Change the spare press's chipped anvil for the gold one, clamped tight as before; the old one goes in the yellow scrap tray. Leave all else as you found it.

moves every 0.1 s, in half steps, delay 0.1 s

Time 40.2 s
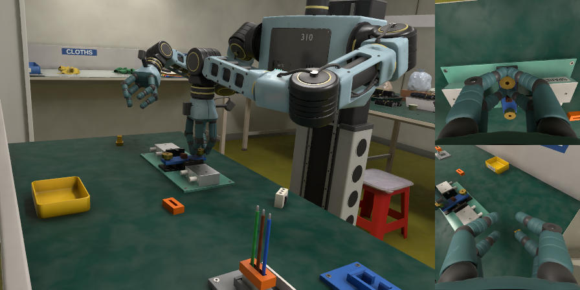C516 R442546526480559421403500524025t519479631i519521631m481521631r481479631e511537614 L493568481500600500535500406000t519507630i519492630m481495629r481505630e549523429

L503498501500628500500t500505501m500491502r500509501
L504500499500636500500r500506501
L502498499500640500500m500499501r500502501
L502498499500640500500r500499500
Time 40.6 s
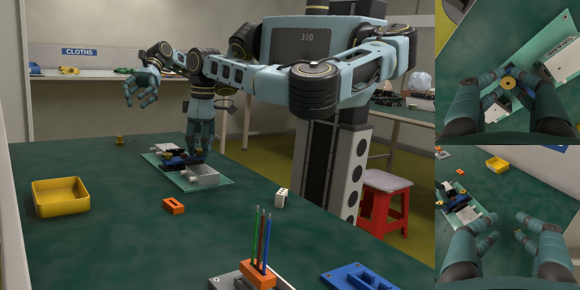C516 R442546526480559421403500524025t519479631i519521631m481521631r481479631e511537614 L494568481500600500460500408008t519512631i519488631m481487631r481514631e548519428

L502498499502642499500m500501500
L502500499502640499500
L502500499500640500500
L502498499501640502500
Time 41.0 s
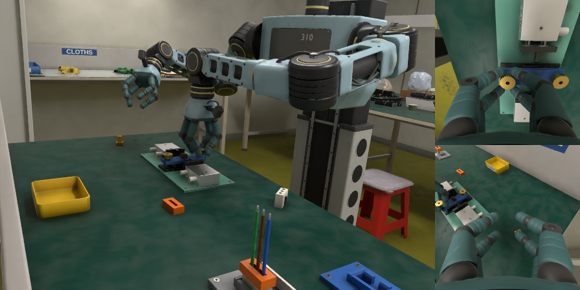C516 R442546526480559421403500524025t519479631i519521631m481521631r481479631e511537614 L493568481501600500405501468008t519512631i519488631m481488631r481512631e547516427

L504498499501642502500
L504498499500642500500
L504500499500642500500
L502498499500640500500e498492501
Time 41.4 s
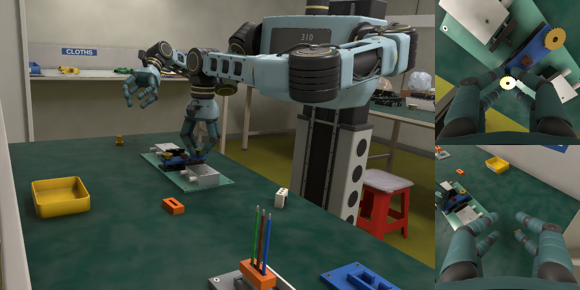C516 R442546526480559421403500524025t519479631i519521631m481521631r481479631e511537614 L494568481500600499413501549008t519512631i519488631m481488631r481512631e547512427

L502498499502640499500
L503498501502640499500
L503500501500642500500
L502500499501642502500
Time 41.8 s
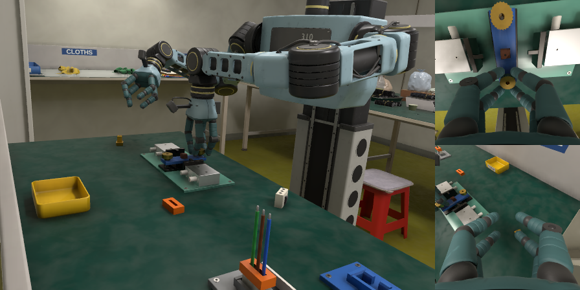C516 R442546526480559421403500524025t519479631i519521631m481521631r481479631e511537614 L493568481500600500477500597008t519512631i519488631m481488631r481512631e546511426

L502498499501642502500
L504498499502640499500
L504498499500640500500
L502498499500632500500
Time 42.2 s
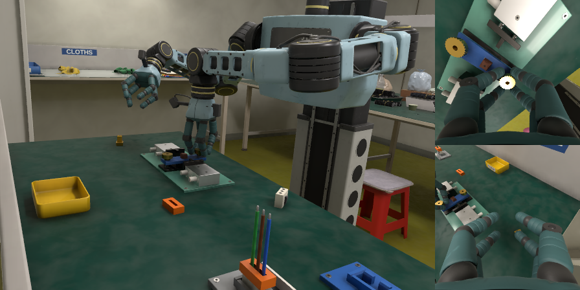C516 R442546526480559421403500524025t519479631i519521631m481521631r481479631e511537614 L494568481500600500556500583008t519512631i519488631m481488631r481512631e546508426

L502498499500594500500
L502500499500550500500
L502500499500518500500
hold
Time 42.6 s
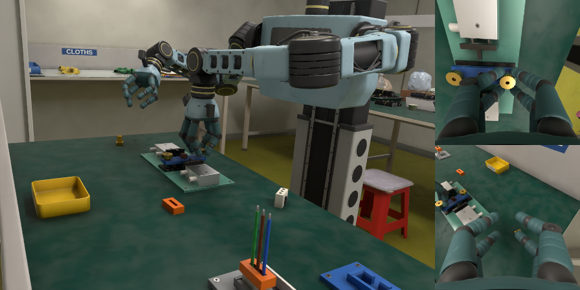C516 R442546526480559421403500524025t519479631i519521631m481521631r481479631e511537614 L493568481500600500585500552008t519512631i519488631m481488631r481512631e546507426

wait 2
Lt500495500i500504500m500505500r500495500
hold
Lt500495500m500505500r500495500
Lt500495500i500504501m500505500r500495500
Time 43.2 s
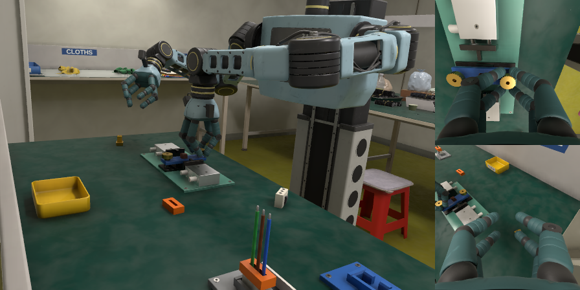C516 R442546526480559421403500524025t519479631i519521631m481521631r481479631e511537614 L493568481500600500585500552001t519508631i519491631m481491631r481509631e546507426

Li500504501
Li500505500
Lt500495498i500506497m500507497r500493497
Lt500493497i500509496m500511496r500489496
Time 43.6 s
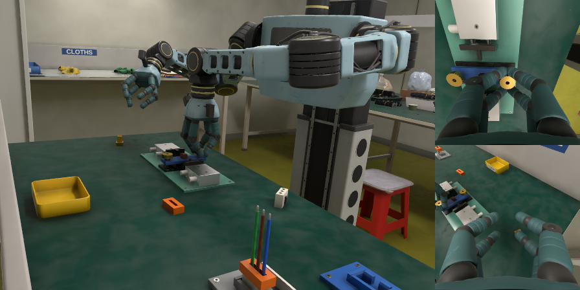C516 R442546526480559421403500524025t519479631i519521631m481521631r481479631e511537614 L493568481500600500585500552000t519505631i519493631m481494632r481506632e546507426

Lt500491496i500512494m500513494r500487494
Lt500491496i500512494m500513494r500486494
L504498501500494500500t500492496i500511495m500512494r500488494
L503498501500486500500
L502498499500458500500
L502500499500418500500m500513494r500487494
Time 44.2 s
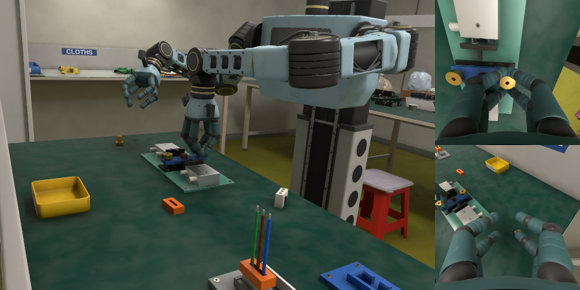C516 R442546526480559421403500524025t519479631i519521631m481521631r481479631e511537614 L493568481500600500580500560000t519505631i519493631m481494632r481506632e546508426

L502500499501384502500i500510495m500511495r500489495
L503498501501366502500t499494497i500509496m500510495r500490495
L502498499500360500500t499493497i500510495m500512495r500489495
L502498499500360500500t500492496i500512494m500513493r500487493e503518501
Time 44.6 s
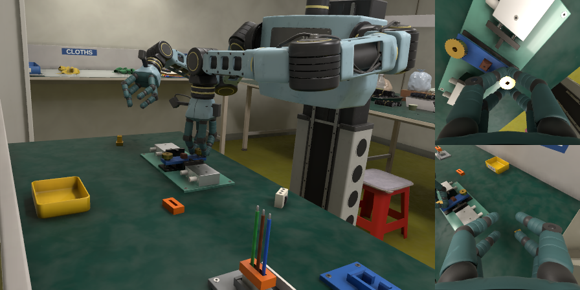C516 R442546526480559421403500524025t519479631i519521631m481521631r481479631e511537614 L493568481500600500510500599000t519505631i519493631m481494632r481506632e546509426

L502498499500358500500t500491496i500513494m500514493r500486493
L503500501498358501500
L502500499498358501500
L502500499498360501500
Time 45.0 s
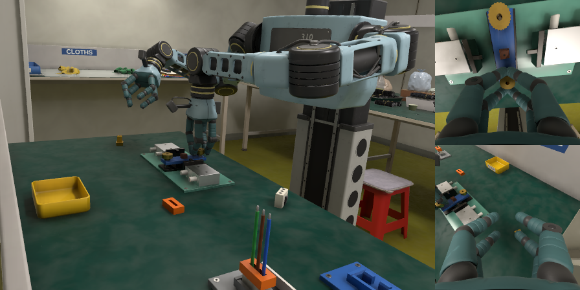C516 R442546526480559421403500524025t519479631i519521631m481521631r481479631e511537614 L493568481500600500441500581000t519505631i519493631m481494632r481506631e547512427

L502498499500360500500
L502498499500358500500
L502498499500358500500
L504500499498358501500
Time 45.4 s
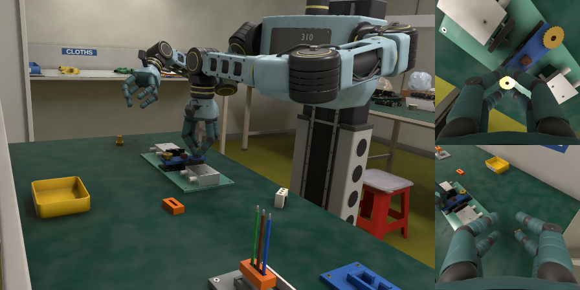C516 R442546526480559421403500524025t519479631i519521631m481521631r481479631e511537614 L493568481500600500400500501000t519505631i519493631m481494632r481506631e547514427

L504500501498360501500
L503500501498360501500
L502500499500358500500e502526508
L502500499500358500500
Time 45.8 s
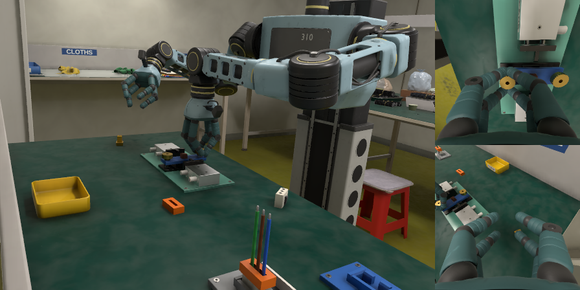C516 R442546526480559421403500524025t519479631i519521631m481521631r481479631e511537614 L493568481500600500425500434000t519504631i519493631m481494632r481506631e547517427

L502498499500358500500
L504498499500360500500
L502500499500360500500
L504500501500358500500
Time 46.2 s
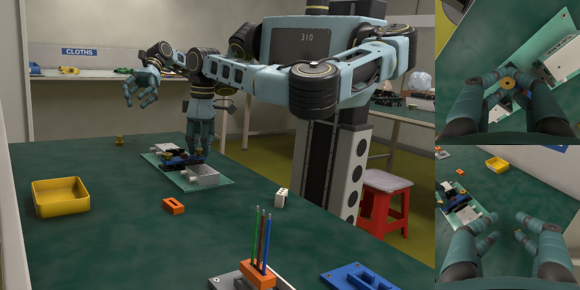C516 R442546526480559421403500524025t519479631i519521631m481521631r481479631e511537614 L493568481500600500498500400000t519504631i519493631m481494632r481506631e548521428

L503496501500382500500
L503488501500428500500
L502482499
L502480499
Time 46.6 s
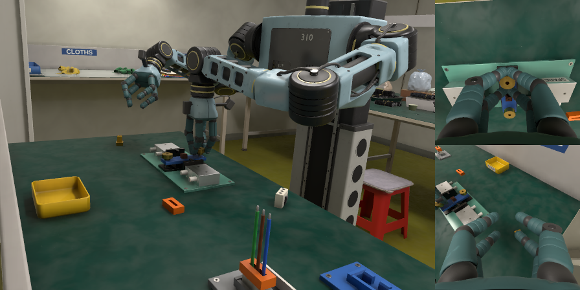C516 R442546526480559421403500524025t519479631i519521631m481521631r481479631e511537614 L493567482500600501548500412000t519504631i519493631m481494632r481506631e548523429

L504482499498498501500t500493497i500511495m500512495r500488495
hold
Lm500512494
Li500510496m500511495r500489495
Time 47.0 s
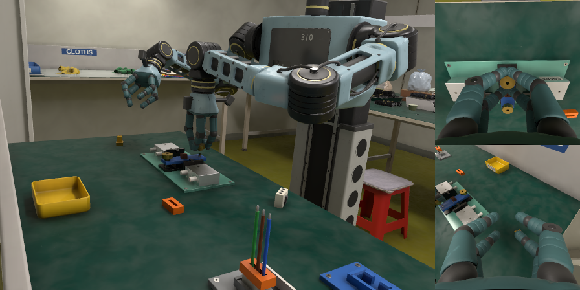C516 R442546526480559421403500524025t519479631i519521631m481521631r481479631e511537614 L493565481500600500549500413000t519505631i519493631m481494632r481506632e548522429

hold
Li500510495
L503498501500506500500t499494497m500510495
L504494505502528499500i500508496m500509495r500491495
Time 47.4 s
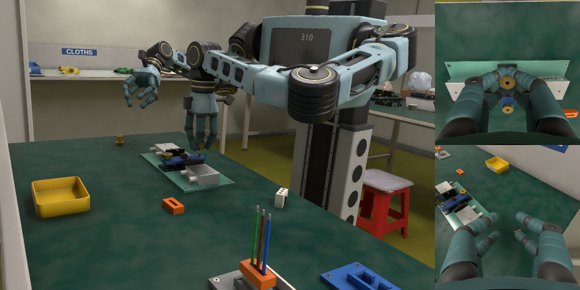C516 R442546526480559421403500524025t519479631i519521631m481521631r481479631e511537614 L493565481500600500547500412000t519504631i519493631m481494632r481506632e548522429

L507492508502558499500t500495498m500509496r500491496
L512492519502592499500i500509496
L519496528500618500500
L525498540500634500500i500508497
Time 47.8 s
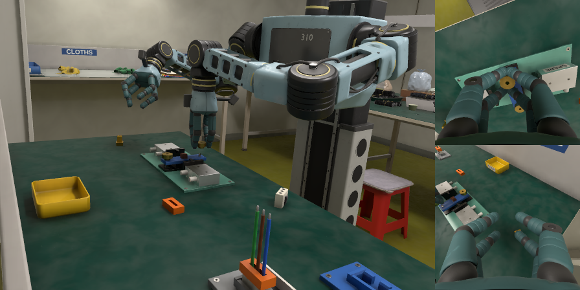C516 R442546526480559421403500524025t519479631i519521631m481521631r481479631e511537614 L495564484501600500504500400000t519505631i519493631m481494632r481506632e547520429

L529498547501640502500m500508496
L533500553502640499500i500507497r500492496
L533504553502640499500
L529516546500640500500e490500516
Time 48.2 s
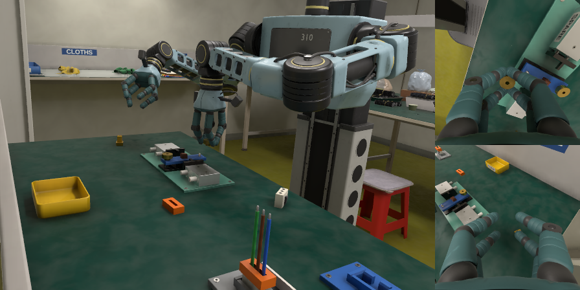C516 R442546526480559421403500524025t519479631i519521631m481521631r481479631e511537614 L500564493501600500430500429000t519504631i519492631m481494632r481506632e545517431

L523530535500642500500e492504515
L515542521500642500500e496502508
L509546510502638499500
L504544501502622499500
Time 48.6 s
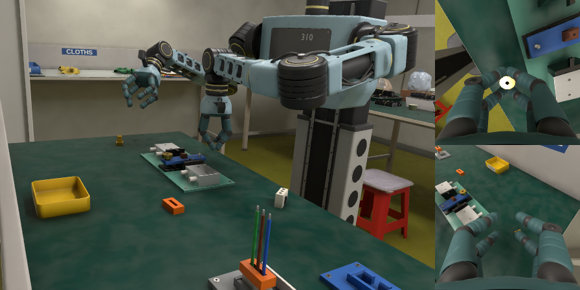C516 R442546526480559421403500524025t519479631i519521631m481521631r481479631e511537614 L502570497501600499400501504000t519504631i519492631m481494632r481506632e544517433

L504536499502600499500
L502526499501564502500
L502518499501532502500
L502512499
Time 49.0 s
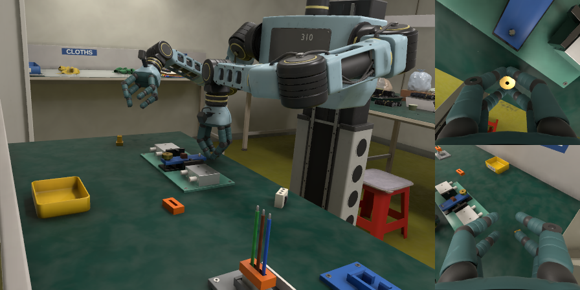C516 R442546526480559421403500524025t519479631i519521631m481521631r481479631e511537614 L502576497500600500412501548000t519504631i519492631m481494632r481506632e544517433

L502510499
hold
hold
Li500508497
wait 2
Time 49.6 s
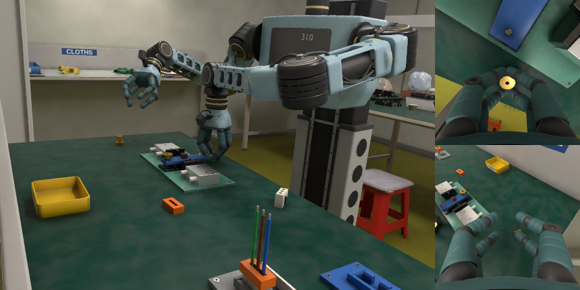C516 R442546526480559421403500524025t519479631i519521631m481521631r481479631e511537614 L502577497500600500413500549000t519504631i519492631m481494631r481506631e544518433

Lt499497498i500506497m500507497r500493497
Lt499502499i500501498m500501498r500499498
Lt500508500i500495500m500494500r500506500
Lt500509500i500493500m500491500r500508500
Lt500508500
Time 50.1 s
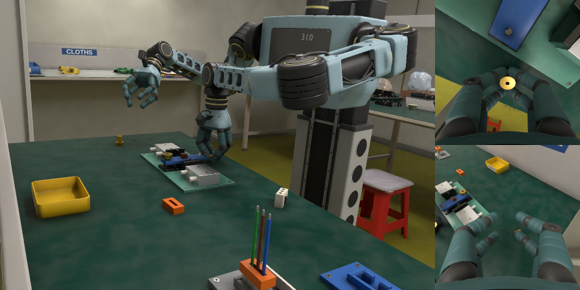C516 R442546526480559421403500524025t519479631i519521631m481521631r481479631e511537614 L502577497500600500413500549005t519511631i519489631m481491631r481510631e544518433

Lt500506500i500495500m500494500r500506500
Lt500502500i500498500m500496500r500505500
Lm500497500
L504494499i500501500m500500499r500501500
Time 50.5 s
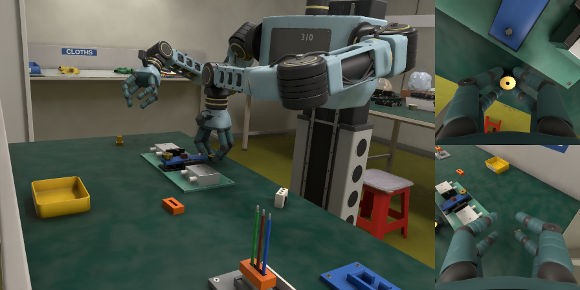C516 R442546526480559421403500524025t519479631i519521631m481521631r481479631e511537614 L502577497500600500413500549014t519516631i519486631m481485631r481516631e544518433

L504486499t500497499i500506498m500507498r500493498
L502470499500514500500r500492498
L502454499500540500500t500497499i500505498
L503442501500574500500t500501501i500496501m500496501r500504501
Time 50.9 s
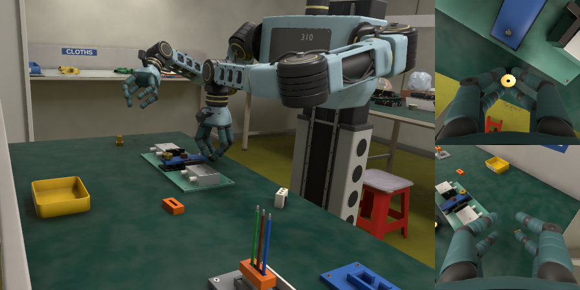C516 R442546526480559421403500524025t519479631i519521631m481521631r481479631e511537614 L502573497500600500417500556006t519513630i519491629m481491629r481509629e543516433

L502434499500604500500i500495502m500495502
L493438492500624500500r500505502
L478448477500634500500
L463464461500638500500
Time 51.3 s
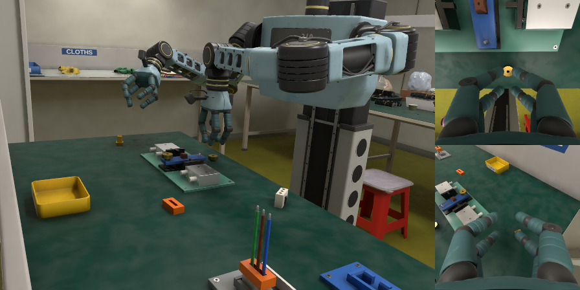C516 R442546526480559421403500524025t519479631i519521631m481521631r481479631e511537614 L501563496500600500469500595012t519514631i519486631m481486631r481514631e543508432

L450478448500638500500
L445488444500638500500
L442492442500638500500
L442494442500638500500
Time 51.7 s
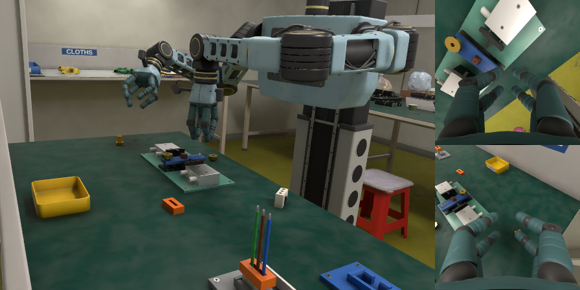C516 R442546526480559421403500524025t519479631i519521631m481521631r481479631e511537614 L492560487500600500548500588012t519514631i519486631m481486631r481515631e543505430

L442494441501638502500
L442494441501630502500
L442494441501612502500
L447496445500582500500
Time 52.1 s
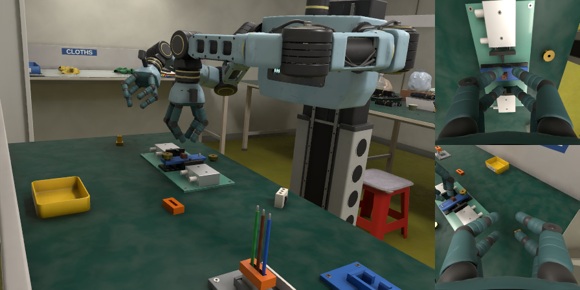C516 R442546526480559421403500524025t519479631i519521631m481521631r481479631e511537614 L481559477500600500595500531012t519514631i519486631m481486631r481515631e543503431

L454502452500546500500
L466508464
L481514479
L493512492499502503500
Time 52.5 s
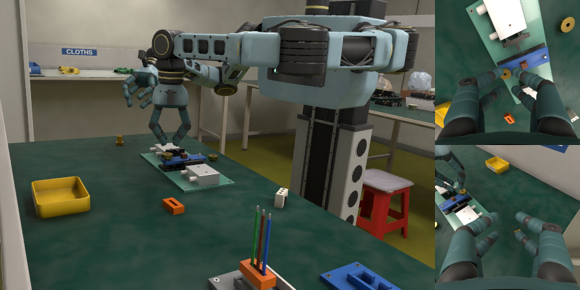C516 R442546526480559421403500524025t519479631i519521631m481521631r481479631e511537614 L474560470501600501599499511012t519514631i519486631m481486631r481515631e541503433

L501510497
hold
L504504501
hold
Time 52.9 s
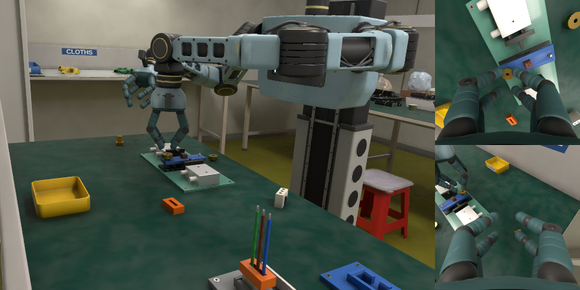C516 R442546526480559421403500524025t519479631i519521631m481521631r481479631e511537614 L474562470500600500599500510012t519514631i519486631m481486631r481515631e541504433

L503500501
hold
hold
L502508499500524500500
L502518499500548500500
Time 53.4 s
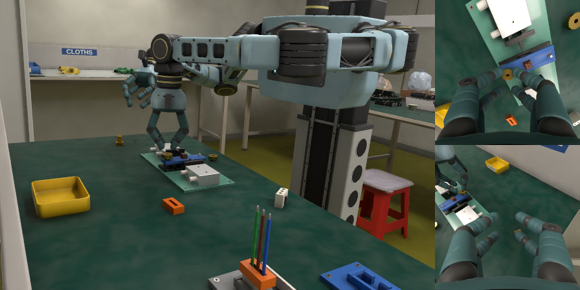C516 R442546526480559421403500524025t519479631i519521631m481521631r481479631e511537614 L474562470500600500600500508012t519514631i519486631m481486631r481515631e541504433

L504528499500568500500
L504528499500570500500
L504524499500550500500
L502518499500526500500
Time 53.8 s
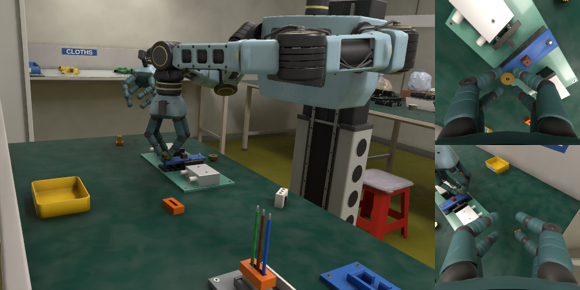C516 R442546526480559421403500524025t519479631i519521631m481521631r481479631e511537614 L474567470500600500596500470012t519514631i519486631m481486631r481515631e541506433

L503510501
hold
hold
hold
Lt500495500i500505500m500505500r500495500
